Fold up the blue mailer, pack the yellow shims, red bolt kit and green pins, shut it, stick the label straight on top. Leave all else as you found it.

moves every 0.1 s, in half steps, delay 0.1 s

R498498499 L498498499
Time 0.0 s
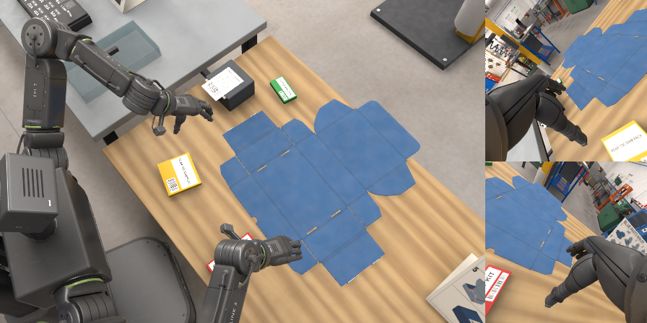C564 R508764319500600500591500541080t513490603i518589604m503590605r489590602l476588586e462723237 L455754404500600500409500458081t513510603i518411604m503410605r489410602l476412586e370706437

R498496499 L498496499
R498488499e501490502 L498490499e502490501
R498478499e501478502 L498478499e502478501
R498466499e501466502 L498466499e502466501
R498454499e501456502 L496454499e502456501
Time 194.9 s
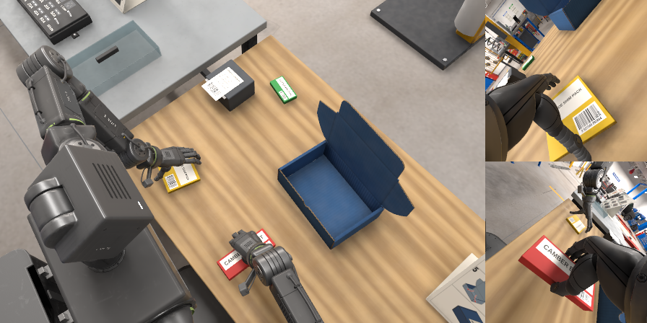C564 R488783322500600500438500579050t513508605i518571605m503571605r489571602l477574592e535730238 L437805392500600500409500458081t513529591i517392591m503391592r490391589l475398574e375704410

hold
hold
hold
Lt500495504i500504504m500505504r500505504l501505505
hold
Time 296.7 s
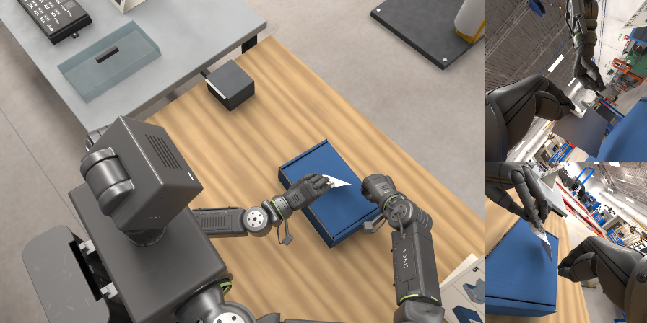C564 R567766358494598520475479595000t512536604i517543605m503541605r490542602l477544592e560705259 L542763362572543555453588493000t510461603i518462604m501458605r490463601l477461592e424769340

Rt501502499 L497504501512514501500
Rt501502499 L496508502522524500500
Ri500497499 L498512503526530501500m501510494
L499514504529534500500
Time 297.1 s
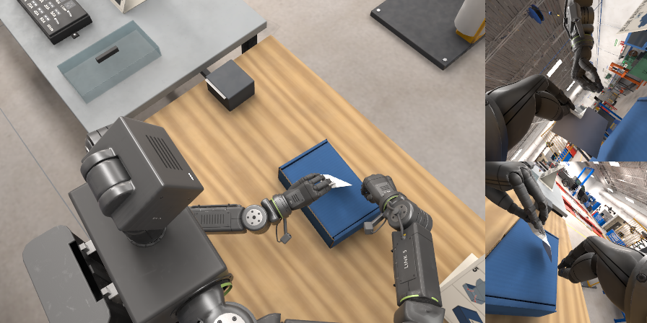C564 R567766358494598520475479595000t512535604i517543606m503541605r490542602l477544592e560705259 L542763362575540553452588502000t510461603i518462604m504457606r490463601l477461592e423770345

Ri500497499 L501514503531536501500t509491497i499505498m500510495
L501514503531536501500t510489496
L499514502531536501500t510487495i499507497m499511494r500501500
Rt501504499 L498514503526532501500t511487494
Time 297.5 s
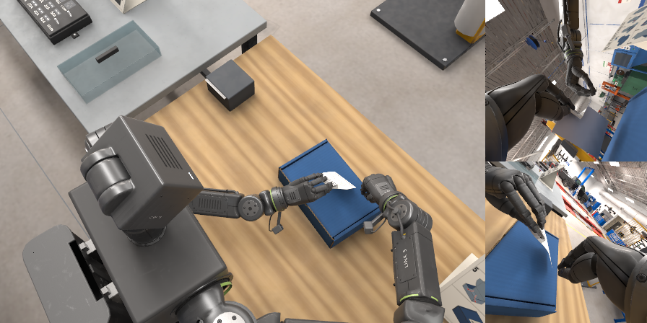C564 R567766358494598520475480595000t512535604i518542606m503541605r490542602l477544592e560705259 L543765362585531543455585527000t511461603i517462604m506457606r490463601l477461592e421770363

L498510503518522502500m499511493
Lt511487494m500513492
hold
hold
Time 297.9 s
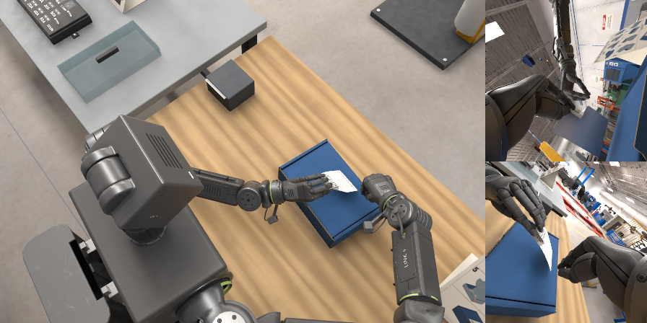C564 R567766358494598520475480595000t512535604i518543606m503541605r490542602l477544592e560705259 L543767362590528534459581543000t511461603i518462604m503457606r490464601l477461592e422767377

hold
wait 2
L497498501
L496498502
hold
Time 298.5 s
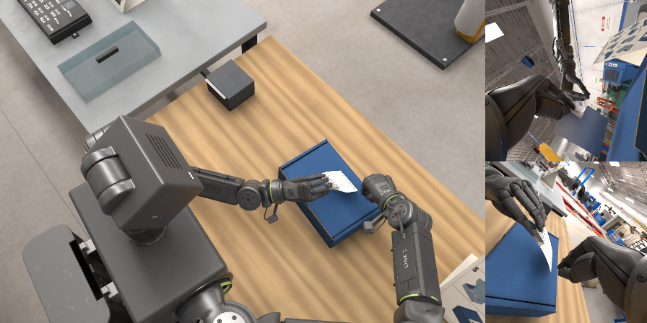C564 R567766358494598520475480595000t512535604i518543606m503541605r490542602l477544592e560705259 L543767362590528534459580543000t511461603i518462604m503457605r490464601l477461592e422766377

hold
hold
L499514502508500498500
L498530503515502496500
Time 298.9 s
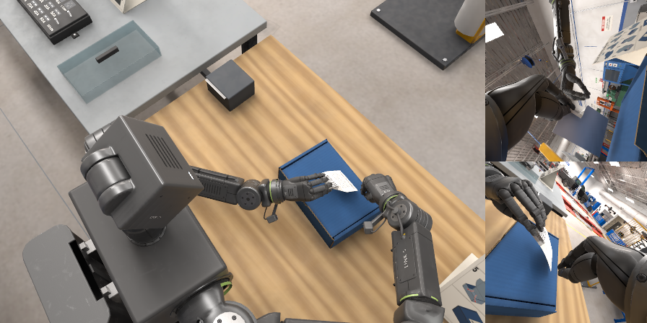C564 R567766358494598520475480595000t512535604i518543606m503541605r490542602l477544592e560705259 L543767362590528534459580543000t511461603i518462604m503457605r490464601l477461592e422766378

L498538503515502496500
L499538502
L499536502
L498532499503502499500
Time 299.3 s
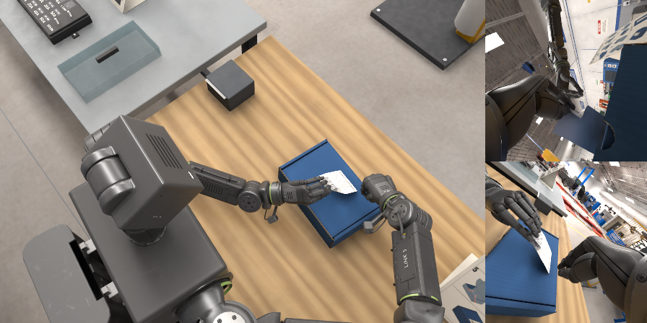C564 R567766358494598520475480595000t512535604i518543606m503541605r490542602l477544592e560705259 L543774363591523535461578549000t511461603i518462604m503458605r490464601l477461592e424765382

L498522499
hold
L497502501500500500500
hold
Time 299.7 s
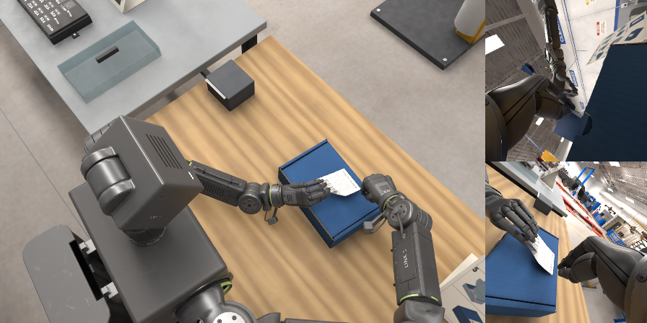C564 R567766358494598520475480595000t512535604i518543606m503541605r490542602l477544592e560705259 L543777363591523535462577550000t511461603i518462604m503458605r490464601l477461592e426765383

hold
hold
R482516527
R467534553
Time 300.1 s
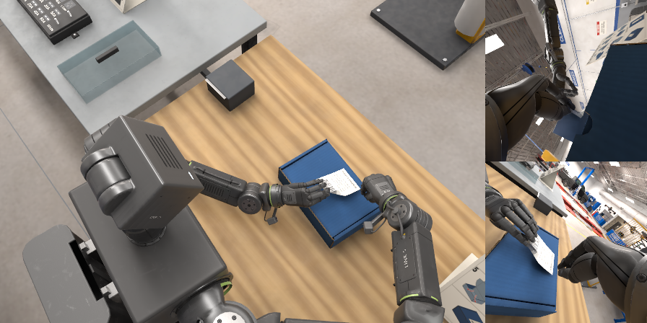C564 R567766358494598520475480595000t512535604i518543606m503541605r490542602l477544592e560705259 L543777363591523535462577550000t511461603i518462604m503458605r490464601l477461592e426765383

R456546574501500498500
R454552577
R462564561
R473574537
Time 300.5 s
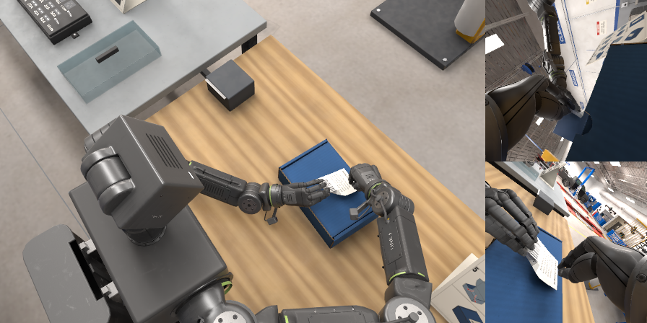C564 R560774370494598520475479595000t512535604i518543606m503541605r490542602l477544592e560709270 L543777363591523535461577550000t511461603i518462604m503458605r490464601l477461592e426765383

R484566516
R492548504
R497528501
R498516499
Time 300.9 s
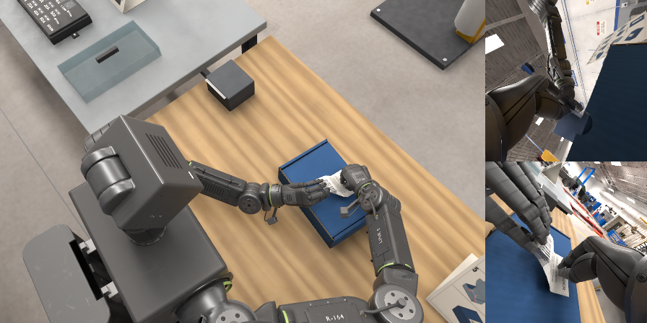C564 R558784373495598520475479595000t512535604i518543606m503541605r490542602l477544592e558716276 L543777363591523535461577550000t511461603i518462604m503458605r490464601l477461592e426765383

Rt501509497i499494498m501498499
Rt503522489i499486494m501494497
Rt505532479i498479489m501491494
Rt506532478i499478488m501490494
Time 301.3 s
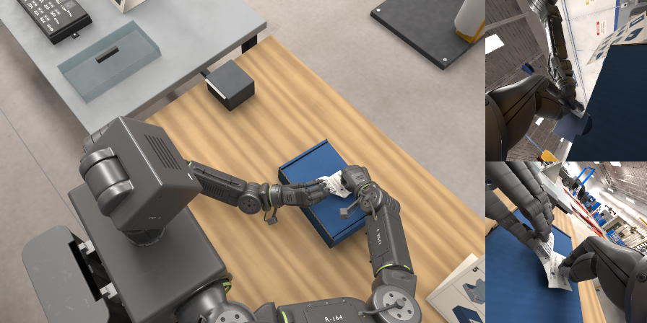C564 R558785373495598520475479595000t512538603i514544606m504540605r490542602l477544592e557717276 L543777363591523535461577550000t511461603i518462604m503458605r490464601l477461592e426764383

Ri502477488
Rt506530480m500492495
Rm501492496
hold
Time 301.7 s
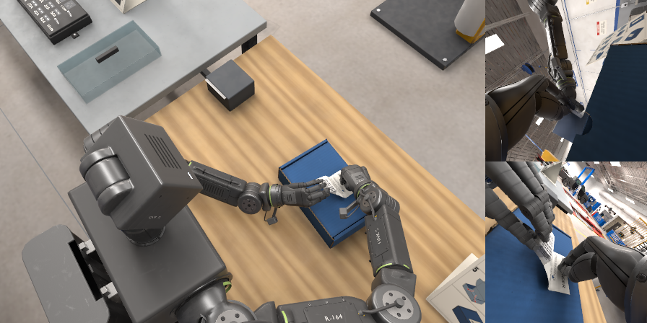C564 R558785373495598520475479594000t511541602i518541605m503540604r490542602l477544592e557717277 L543777363591523535462577550000t511461603i518462604m503458605r490464601l477461592e426765383

R498506499
hold
hold
R498508499t506528480i498480489
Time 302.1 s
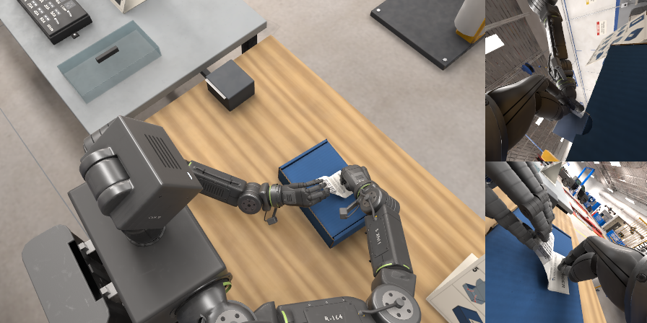C564 R558785373495598521475479594000t512541602i518541605m505540604r490542602l477544592e557717277 L543777363591523535462577550000t511461603i518462604m503458605r490464601l477461592e426765383

Rt504522486i499484493m499494498
Rt502514491i500489495m499497499
Rt501505496i501494498m499499501
Rt501497499i504499500m500503502
Rt502511494i504491497m500500501
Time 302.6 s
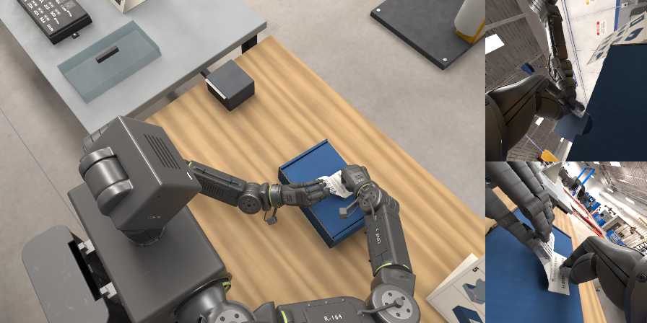C564 R558785373495598521475479594000t511538602i514543605m503538603r490542602l477544592e557717277 L543777363591523535462578550000t511461603i518462604m503458605r490464601l477461592e426765383

Rt504524486i499484492m500496498
Rt505530481i497481490m501494497 Lt508489496i499505498m501509495
Ri497482490 Lt503496499i500502499m500503498
Rt506526483 Lt500501500i500499500m500499500r500499500
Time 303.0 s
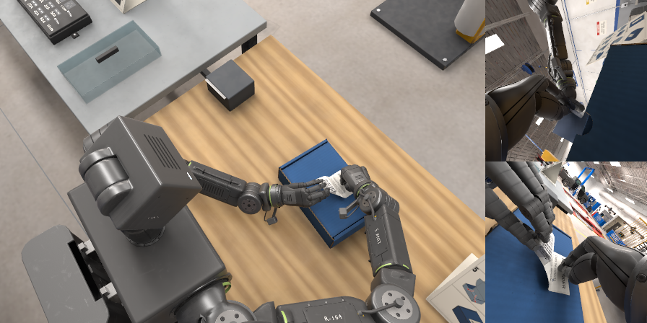C564 R558785373495598521475479594000t511542600i517540605m502539603r490542602l477544592e557717277 L543777363591523535462577550000t511461603i518462604m504457606r490464601l477461592e426765383

Ri499482490 Lr500498500l500498500
Lt501503500i500498501m500499500r500497500l500497500
Rt507524484i498481489m502493496 Lt501503500i500497501m500498499r500497500
Rt505521486i499483491m502494497 Lt502507500i501491501m500495499r500493500l500494501
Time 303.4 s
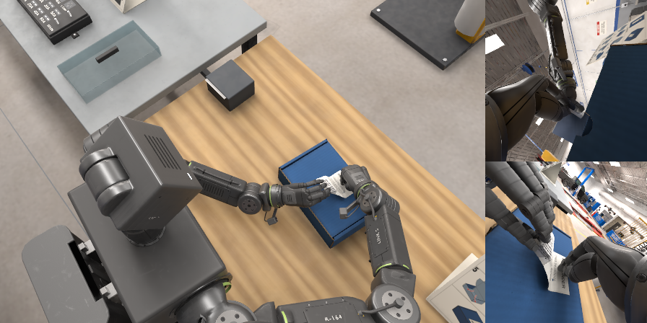C564 R558785373495598521475479594000t511544599i517540605m502539603r490542602l477544592e557717277 L543777363591523535462578550000t510463603i518461604m503455606r490461601l477459592e426765383

Rt504514492i500488495m501496499 Lt503516501i500481501m500491498r499485502l499488500
Rt502506496i500493497m500498500 Lt503519502i499481499m500491500r500487501
Rt500498500i502498499m499500501 L499500502t503520502i500482498r500490500l500493499
Rt501493501i504501500m500501501 Lt499516501i499496500m500498501l500494499
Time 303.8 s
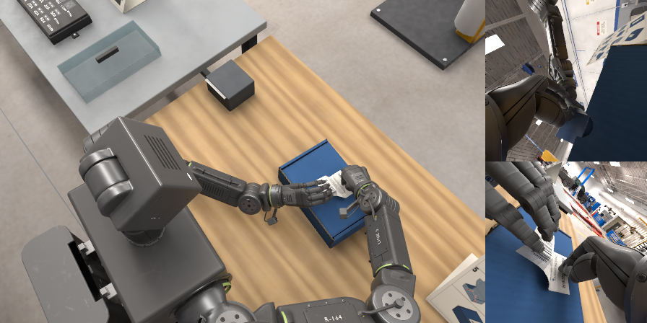C564 R558785373495598521475479594000t511544600i517540605m502540604r490542602l477544592e557717277 L543777362591523535462578550017t515475604i518444605m503446605r489448603l477448592e426765383

Rt499493501m500502502 Lt499501500i500503501r500498500
Ri501502501 Lt499494500l500497500
Rt498495501 Lt499491500i500504500
Rt498495501 Li500502500
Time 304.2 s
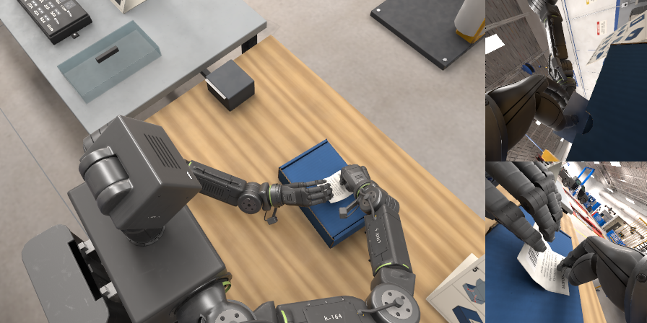C564 R558785374495598521475479594000t512541599i520540605m503539603r490542602l477544592e557717277 L543777363591523535462578550023t513480604i518444605m503445605r490445602l477443592e426765383

Ri501502501
hold
Rt497495501i501502501
Ri501502501
